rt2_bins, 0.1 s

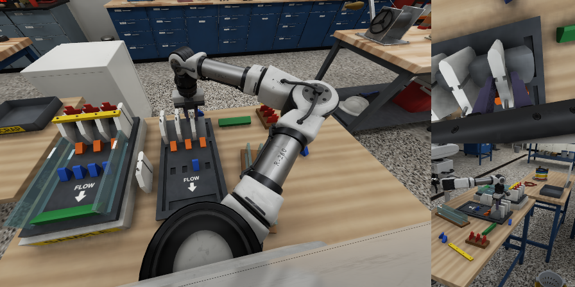R 717 0 100, 0 0 -100, -1 -100 0, 26. Base. Head -10 52. Camera 244 -14 508, 61 -11 -78, -18 -98 0

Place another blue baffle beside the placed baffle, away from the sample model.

0 128 128 134 128 128 128 195 128 128 128 128 128
